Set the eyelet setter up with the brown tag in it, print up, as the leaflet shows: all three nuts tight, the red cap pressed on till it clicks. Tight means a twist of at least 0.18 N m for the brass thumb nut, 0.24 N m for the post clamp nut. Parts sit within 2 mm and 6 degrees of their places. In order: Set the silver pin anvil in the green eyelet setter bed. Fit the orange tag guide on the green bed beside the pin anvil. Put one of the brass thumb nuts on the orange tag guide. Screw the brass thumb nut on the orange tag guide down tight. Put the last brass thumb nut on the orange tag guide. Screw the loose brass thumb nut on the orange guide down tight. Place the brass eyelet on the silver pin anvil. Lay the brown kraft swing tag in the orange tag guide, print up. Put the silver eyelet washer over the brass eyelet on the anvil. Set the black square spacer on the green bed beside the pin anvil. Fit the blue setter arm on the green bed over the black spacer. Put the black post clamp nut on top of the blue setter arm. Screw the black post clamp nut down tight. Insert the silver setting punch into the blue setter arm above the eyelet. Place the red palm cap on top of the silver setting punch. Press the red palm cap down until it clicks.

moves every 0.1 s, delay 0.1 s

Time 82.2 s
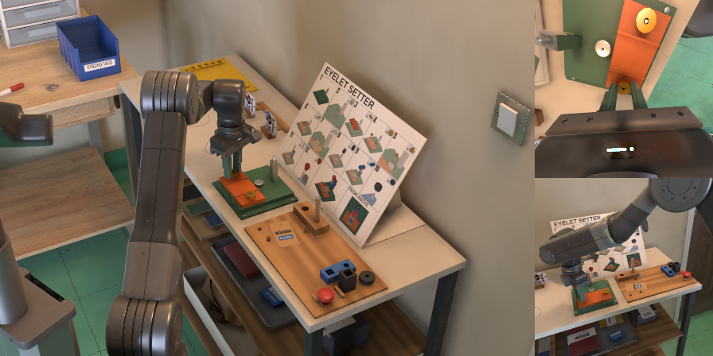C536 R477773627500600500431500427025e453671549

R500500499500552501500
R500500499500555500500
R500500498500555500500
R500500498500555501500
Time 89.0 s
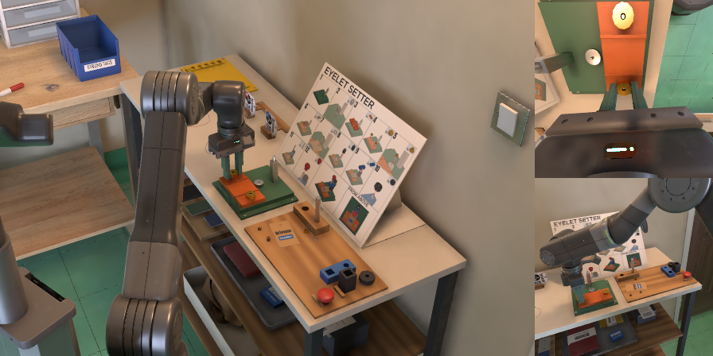C536 R477774627500600500411500454025e453671549

R500499498500555500500
R500499498500555500500
R500499498500555501500
R500499498500555501500
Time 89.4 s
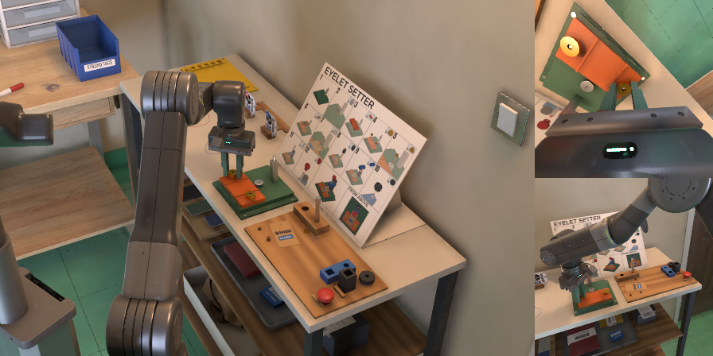C536 R477774627500600500406500535025e453671549

R500499498500555501500
R500498498500555501500
R500498498500555500500
R500498499500555500500
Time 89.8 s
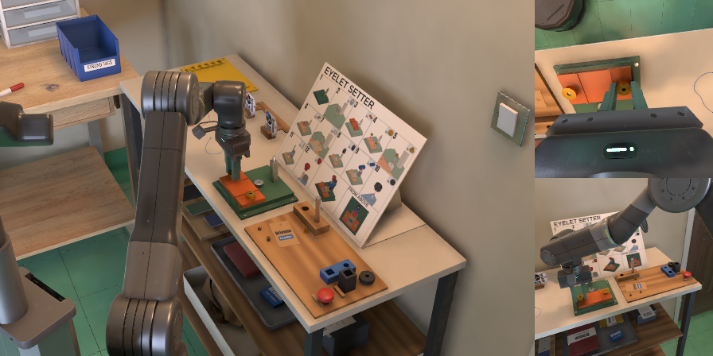C536 R477774627500600500464500593025e453671549

R500498499500555501500
R500498499500555500500
R500498499500555500500
R500498499500555500500
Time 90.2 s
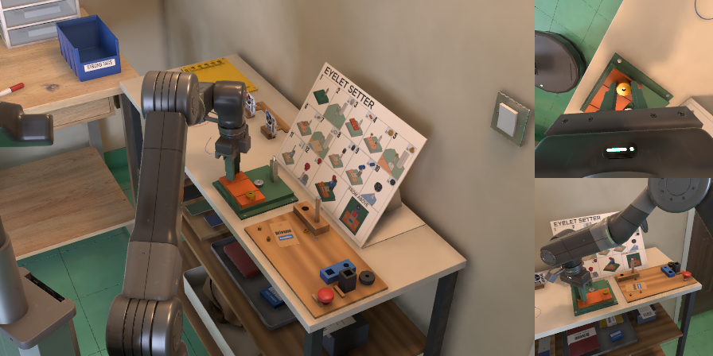C536 R477774627500600500545500589025e453671549

R500498499500553500500
R500498499501546500500
R500498499501536500500
R500498499500520500500
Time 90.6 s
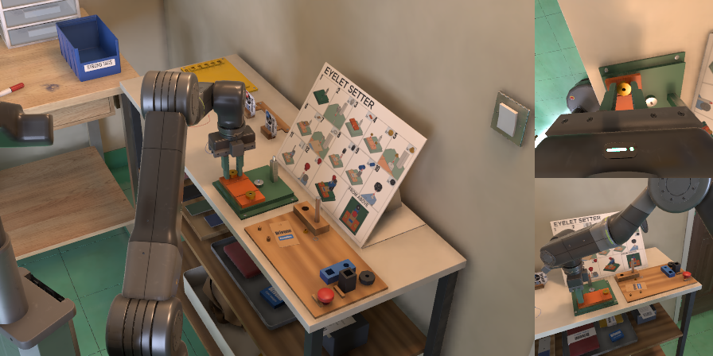C536 R477774627500600500595500532025e453671549

R500498499500507500500
hold
hold
hold
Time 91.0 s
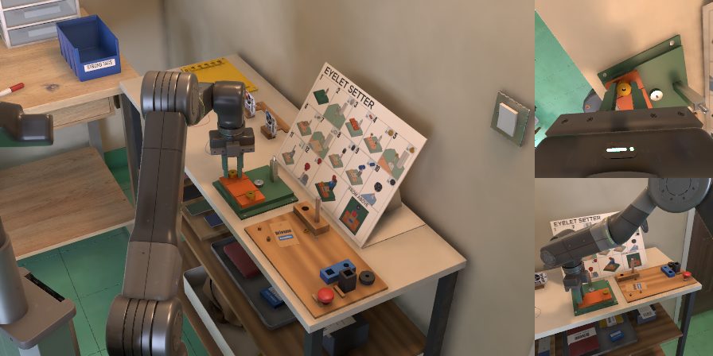C536 R477774627500600500599500514025e453671549

hold
R500498499500501500510
R500498499500502500509
R500498499501499500500
R500498499501494500500
R500498499500483500500
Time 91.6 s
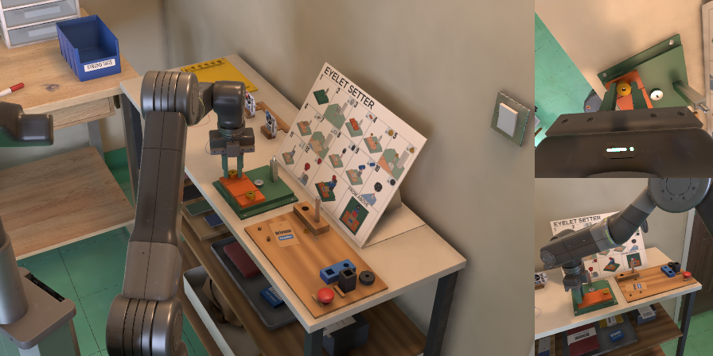C536 R477774627500600500599500514026e453671549

R500500499500470500500
R500500499500458500500
R500499498500450500500
R500499498500446500500
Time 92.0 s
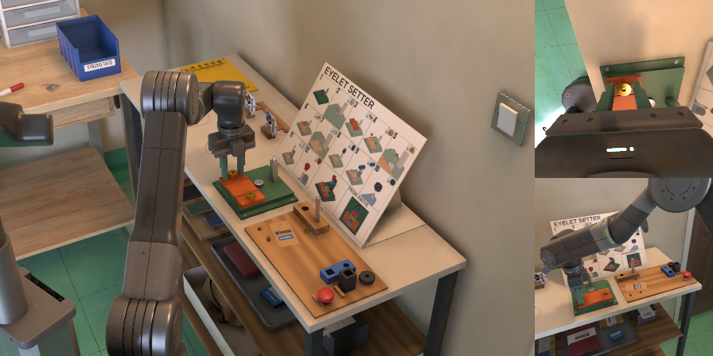C536 R477774627500600500584500554034e453671549

R500499499500445500500
R501499499500445500500
R501499499500445500500
R500499498500445500500
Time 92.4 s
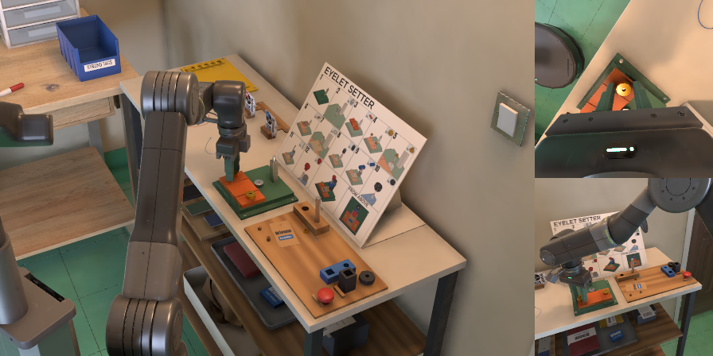C536 R477774627500600500517500598034e453671549

R500499498501445500500
R500499499501445500500
R500499499500445500500
R500499499500445499500
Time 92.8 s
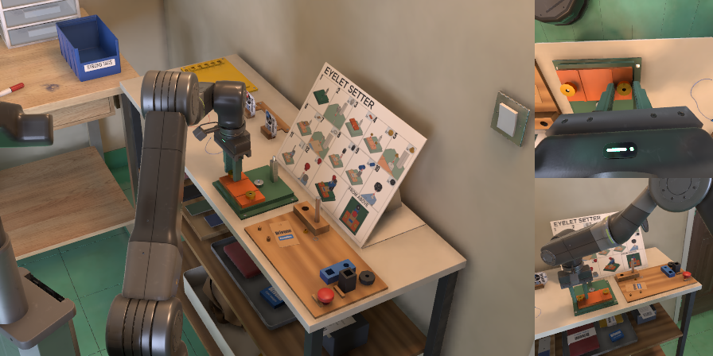C536 R477774627499600501439499579034e453671549

R500499499500445499500
R500499498500445500500
R500499499500445500500
R500498499500446500500
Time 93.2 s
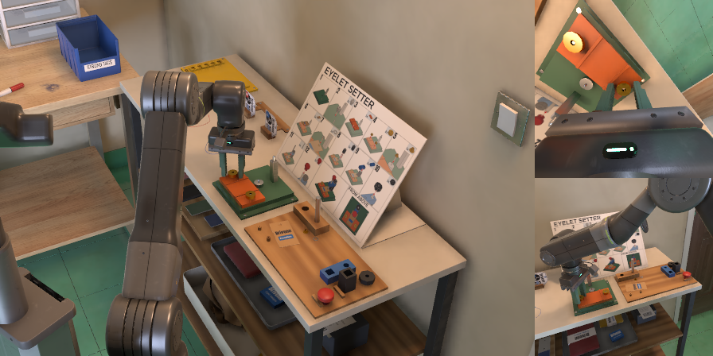C536 R477774627500600500400500507034e453671549

R500499499500446500500
R500499499501445500500
R500499499501445500500
R500499498500445500500
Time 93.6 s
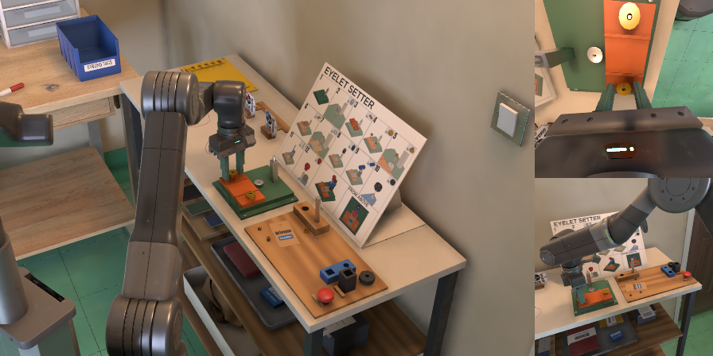C536 R477774627500600500428500431034e453671549

R501499498500445499500
R501499499501445499500
R500499499501445500500
R500499499500445500500
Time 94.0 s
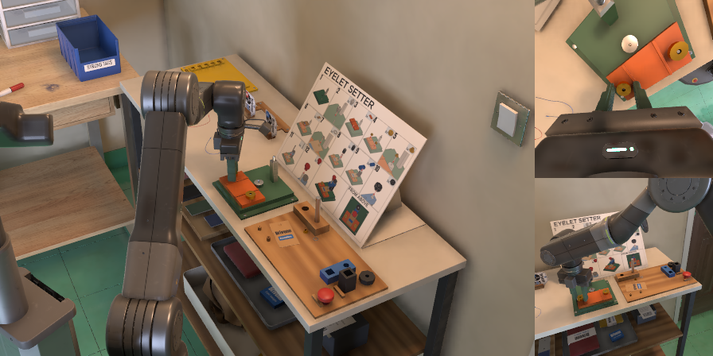C536 R477774627500600500503500400034e453671549

R500499499500447500479
R500499499500454500500
R500499498500464500500
R500499498500481500500
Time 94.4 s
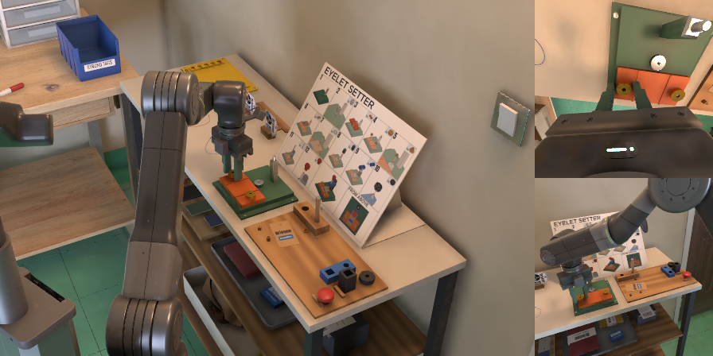C536 R477774627500600500572500431034e453671549

R500499499501498500500
R500498499501515500500
R500498499500529500500
R500498499500542500500
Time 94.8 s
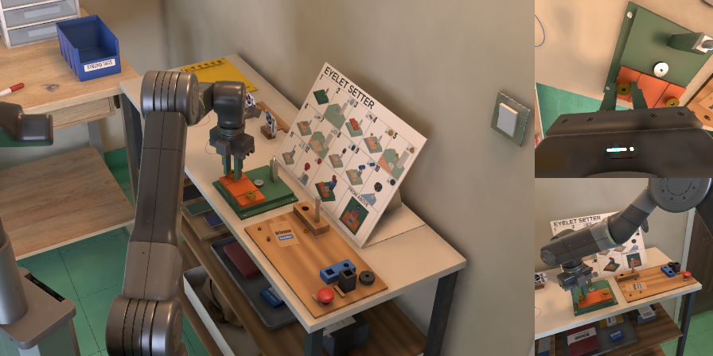C536 R477774627500600501577500436025e453671549

R500498499500551500500
R500498499500554500500
R500498499500555500500
R500498499500555500500
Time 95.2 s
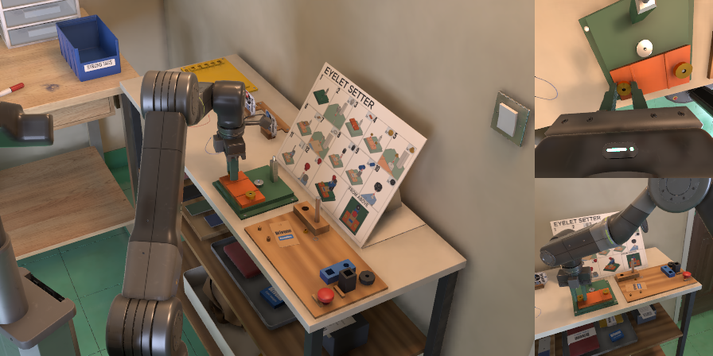C536 R477774627500600500516500401025e453671549

R500498499500555500500
R500498499500555501500
R500498498500555501500
R500498498500555500500
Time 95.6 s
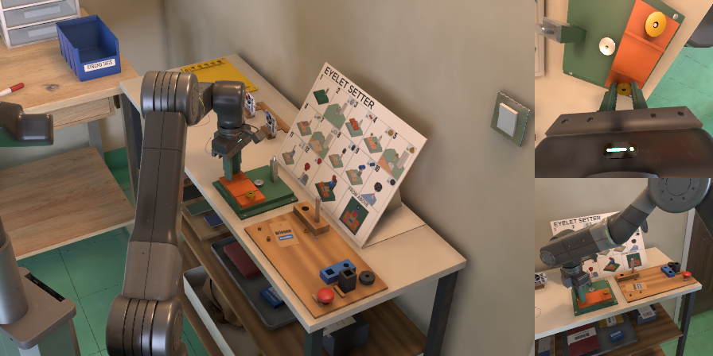C536 R477774627500600500437500422025e453671549

R500498498500555500500
R500498498500555501500
R500498498500555501500
R500498498500555500500
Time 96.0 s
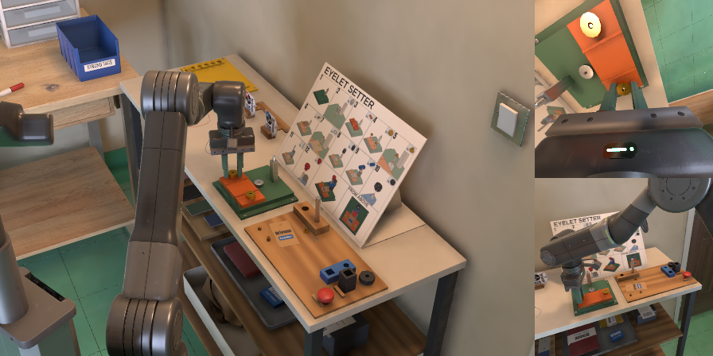C536 R477774627500600501400500495025e453671549

R500498498500555500500
R500498498500555501500
R500498498500555501500
R500498498500555501500
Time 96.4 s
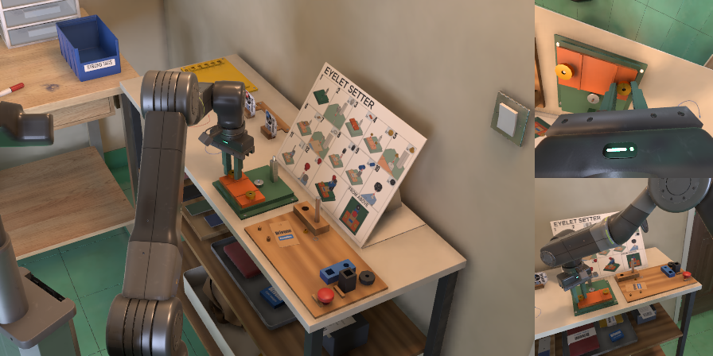C536 R477774627500600501429500570025e453671549

R500498499500555500500
R500498499500555500500
R500498499500555501500
R500498499500555501500
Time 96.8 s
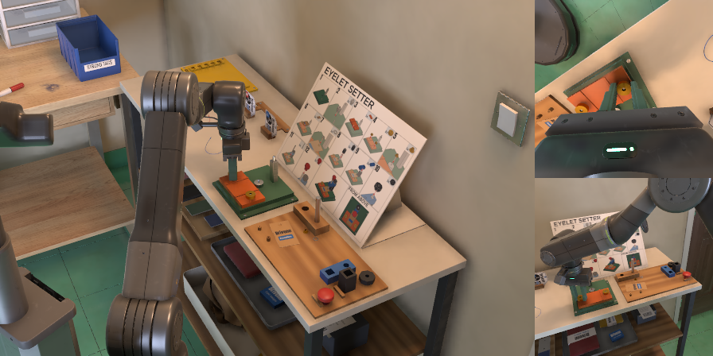C536 R477774627500600500505500600025e453671549

R500498499500555500500
R500498499500555500500
R500498499500553500500
R500498499500546500500
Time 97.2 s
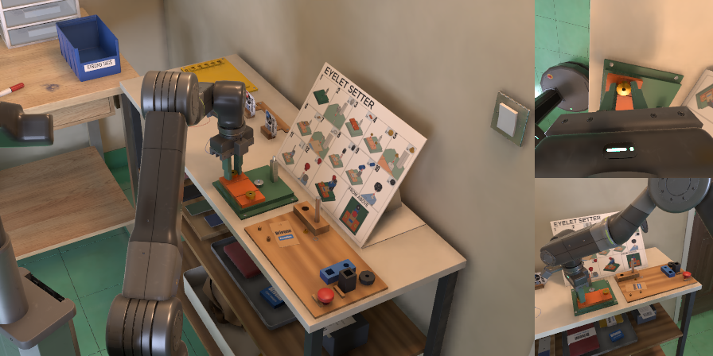C536 R477774627500600500577500563024e453671549

R500498499500536500500
R500498499501521500500
hold
R500498499500501500500
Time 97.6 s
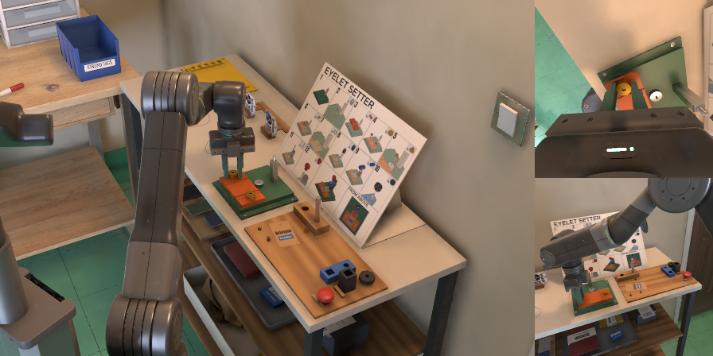C536 R477774627500600500599500515024e453671549

hold
hold
R500498499500501500510
R500498499500501500509
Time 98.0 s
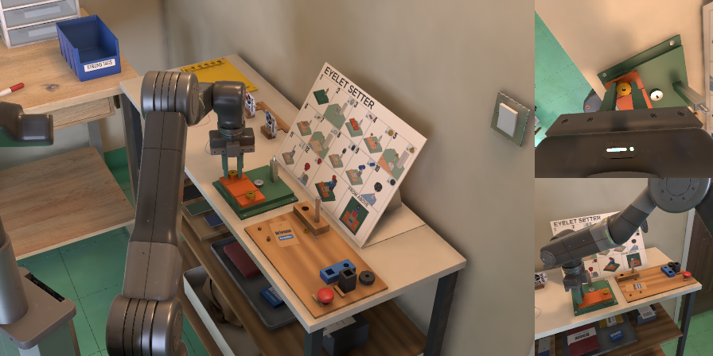C536 R477774627500600500599500514024e453671549

R500498499501499500500
R500498499501495500500
R500499498500483500500
R500499498500470500500
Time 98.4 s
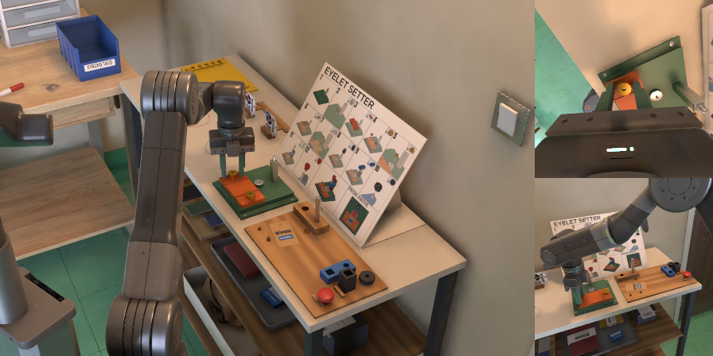C536 R477774627500600501599500516034e453671549

R500499499500458500500
R500499499500450500500
R500500499500446500500
R501499498500445500500
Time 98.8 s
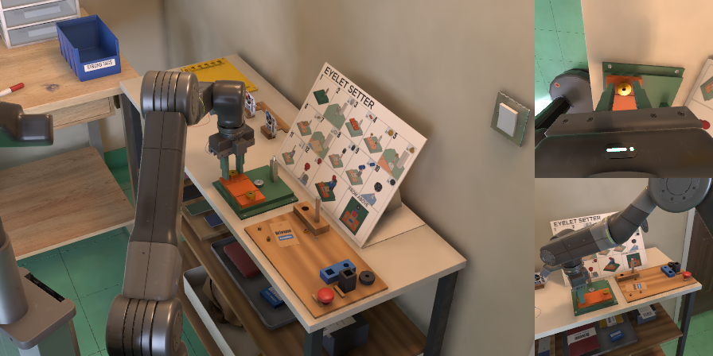C536 R477774627500600500572500569033e453671549

R501499498500445500500
R500499499500445500500
R500499499501445500500
R500499499501445500500
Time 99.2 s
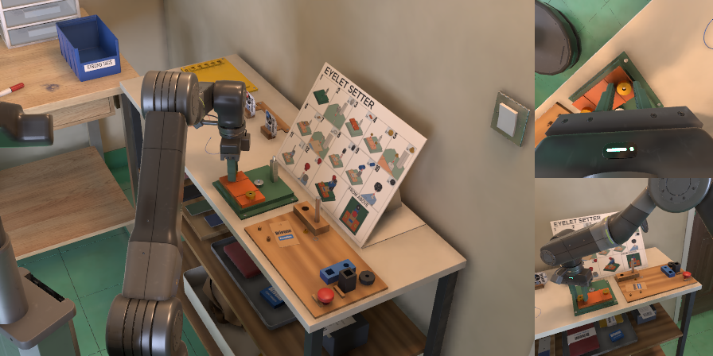C536 R477774627500600500497500600033e453671549

R500499499500445500500
R500499499500445499500
R500499499500445499500
R500498498500445500500
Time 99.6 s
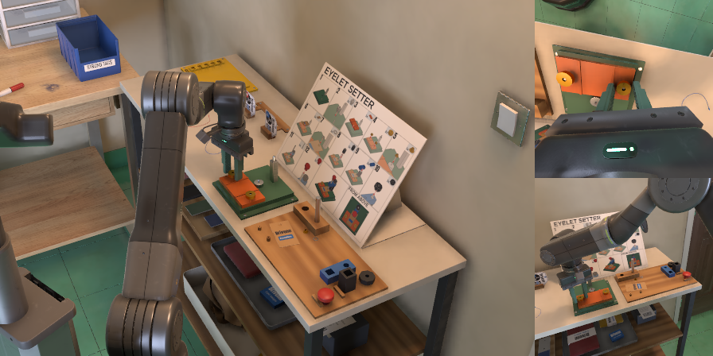C536 R477774627500600500424500565033e453671549

R500499498500445500500
R500499499500445500500
R500499499500445500500
R500499499501445500500
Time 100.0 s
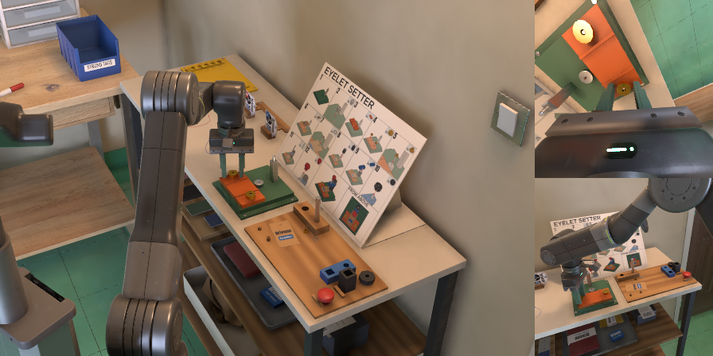C536 R477774627500600500401500486033e453671549

R501499499501446500500
R500499499500446500500
R500499498500445499500
R500499498501445499500
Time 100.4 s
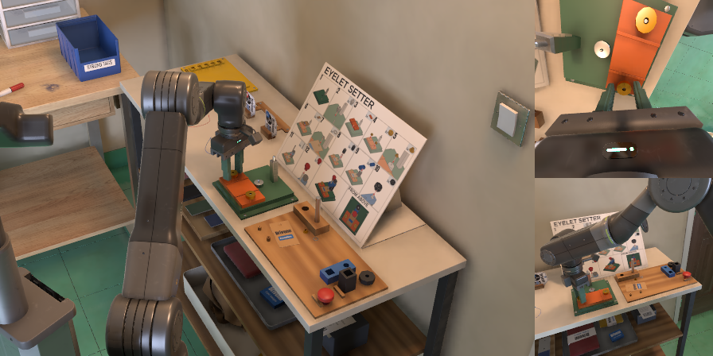C536 R477774627499600500443500418033e453671549

R500499499500445500500
R500499499500445500500
R500499499500445500500
R500498498500447500479
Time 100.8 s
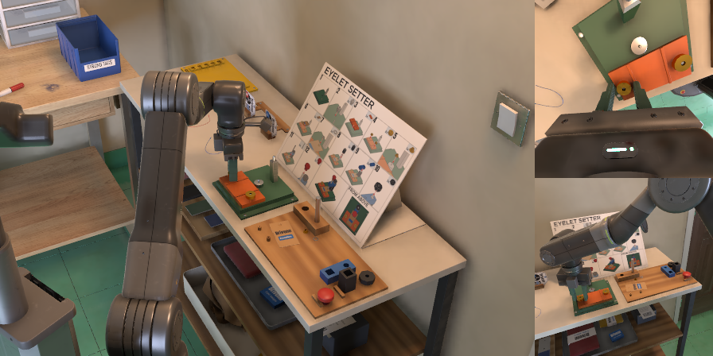C536 R477774627500600500523500403033e453671549

R500499499501454500500
R501499499501464500500
R501499499500481500500
R500499499500497500500
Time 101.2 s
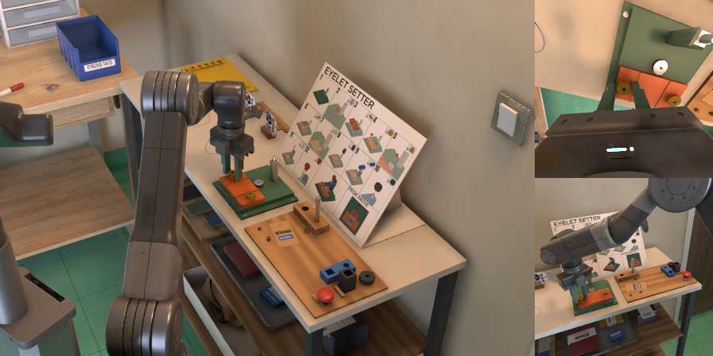C536 R477774627500600500580501440025e453671549

R500499499500515500500
R500499499500530500500
R500499499500542500500
R500499499500550500500
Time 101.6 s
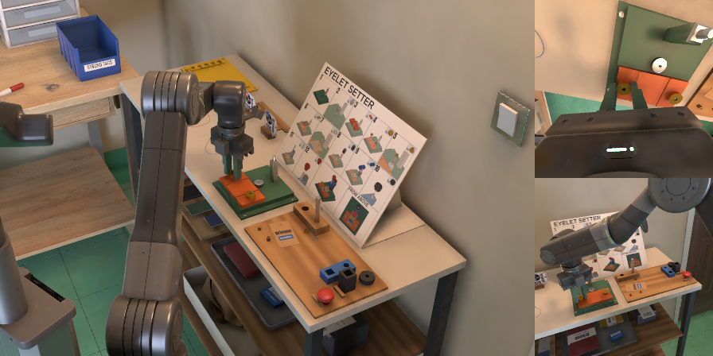C536 R477774627500600500568500426025e453671549

R500499499500554500500
R500499499500555500500
R500499499500555500500
R500499499500555500500
